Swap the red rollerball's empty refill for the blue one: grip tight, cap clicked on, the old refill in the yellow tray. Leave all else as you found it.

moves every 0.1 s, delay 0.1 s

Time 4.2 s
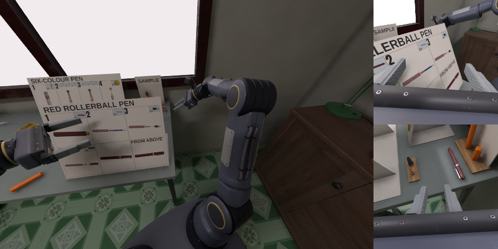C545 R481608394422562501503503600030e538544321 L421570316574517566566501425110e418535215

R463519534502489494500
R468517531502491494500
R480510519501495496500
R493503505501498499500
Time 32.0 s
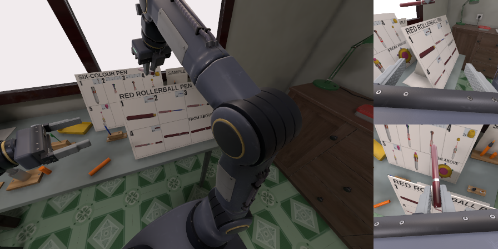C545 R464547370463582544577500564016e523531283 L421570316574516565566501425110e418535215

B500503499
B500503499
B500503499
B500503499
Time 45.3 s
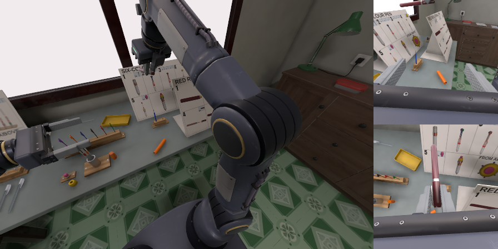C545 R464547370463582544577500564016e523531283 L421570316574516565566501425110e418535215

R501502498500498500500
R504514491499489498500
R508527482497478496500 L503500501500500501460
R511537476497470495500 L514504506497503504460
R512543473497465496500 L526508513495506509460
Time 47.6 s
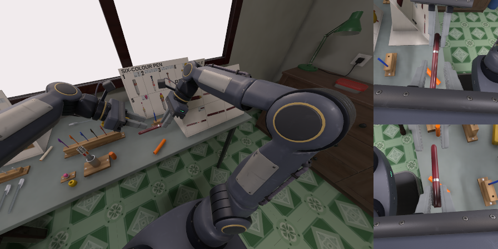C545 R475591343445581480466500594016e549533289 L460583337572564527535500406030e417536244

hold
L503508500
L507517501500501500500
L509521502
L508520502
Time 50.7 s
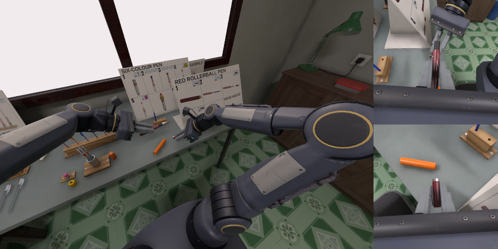C545 R488621349432572512517499599016e568539288 L464594339579554531537501407012e415538246

R501512500 L501498500506497486500
L502499499506497487500
R500500499500500499514 L501499499505498488500
L501499499503499492500
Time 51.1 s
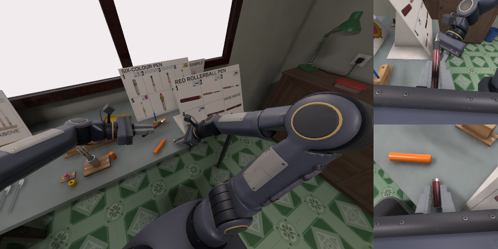C545 R488628349431570517524500597016e559535288 L465593339586533539541501409012e411540246

hold
L500499499
hold
hold
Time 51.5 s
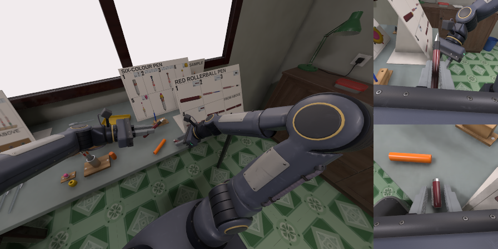C545 R488628349432571517524500597030e560536288 L465593339588526540542500409012e409541247

hold
R502493498e521508499
R503485498499500501494e533513497
R503476499493502503500e525510494
R500468497485503504500
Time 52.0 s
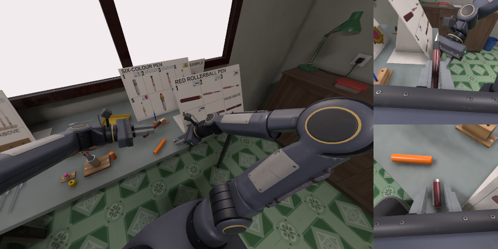C545 R488625349431571517524501597030e567538288 L465593339588526540542500409012e409541247

R496460497478504504500
R493453497474505505500
R491450497472505504500
R490451496472504503500
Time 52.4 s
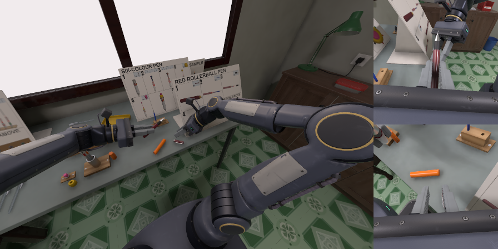C545 R487609348427569501529530591024e568539286 L465593339588526540542500409012e409541247

R489451496472504502500
R488453496472504501500
R486464494473503499500
R483477492476502498500e455493510
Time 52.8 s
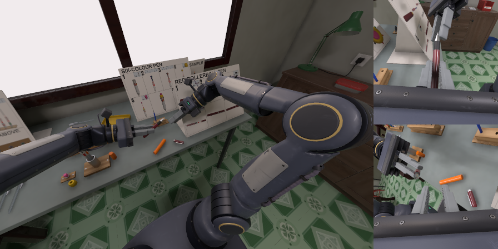C545 R483588347425563478534565568024e556534289 L465593339588526540542500409012e409541247

R483493492485501499500
R485503493
R492505495
hold
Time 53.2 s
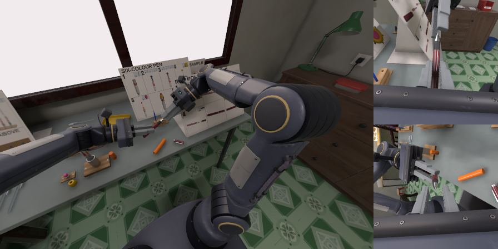C545 R476584344426558465537578551024e543532292 L465593339588526540542500409012e409541246

hold
hold
R497502497494505498500
R493505495487510495500
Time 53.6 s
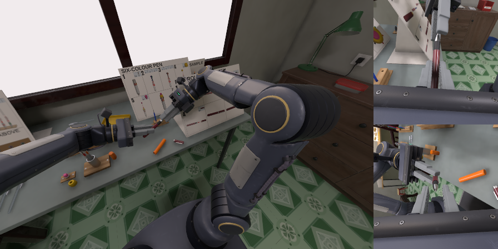C545 R476584344426557465537578550024e543532292 L465593339588526540542500409012e409541246

R491506495485512494500
R491505495486511494500
R493504495491507496500
R495503496497503498476
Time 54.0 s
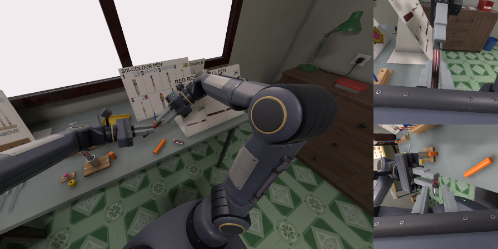C545 R472587342425557465550582526024e542532291 L465593339588526540542500409012e409541246

R497502497
hold
hold
hold
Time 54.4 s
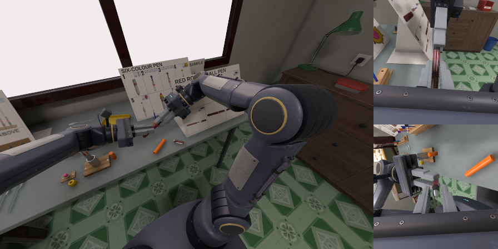C545 R471588341425557466551582525013e542532291 L465593339588526540542500409012e409541246

hold
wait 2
R500499500518486509500
R500499500537471517500
R500499499546465521500
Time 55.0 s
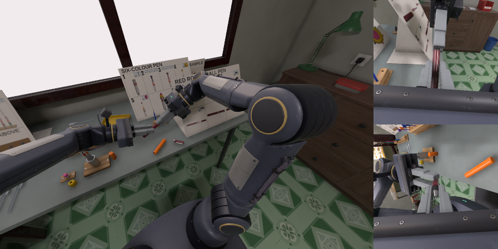C545 R471588341425557466545582536011e542532291 L465593339588526541542500409012e409541246

R500499499545466521500
R500499499545466522500
R500498499545466522500e502500501
R500498498545466521500
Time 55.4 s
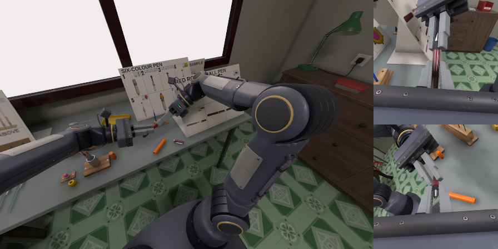C545 R471588341425557466490541590011e544533293 L465593339588526540542500409012e409541246

R500498498545466521500
R500499498545466521500
R500498498544466521500
R500498498544465521500
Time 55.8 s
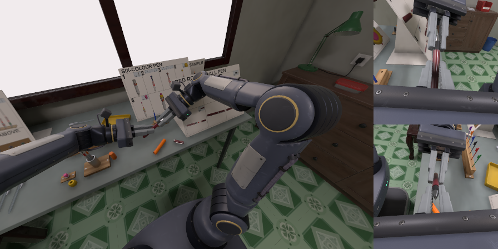C545 R471588342425557466443470576011e546533293 L465593339588526540541500409012e409541246

R500498498544465521500
R500499497545465521500
R500499497545465521500
R501499497546464522500 L499500501500498500500
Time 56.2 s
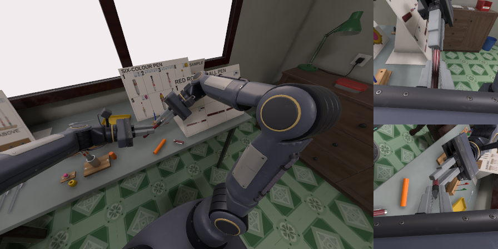C545 R471588342425557466438422506011e547533293 L465593339588526539541500409012e409541246

R501499497545465521500
R501499497545465521500
R501499498545465521500
R501500498545465521500e498500500
